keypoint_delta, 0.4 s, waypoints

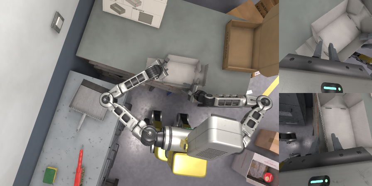R 312 1205 127, -47 77 44, 15 -42 89, 38. L 176 1151 249, 47 83 30, 51 2 -86, 22. Base. Camera 1256, 1 100 7, 100 -1 0

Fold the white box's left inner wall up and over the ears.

R500512504506484534494516466 L443511494492499532456497532 B499500500
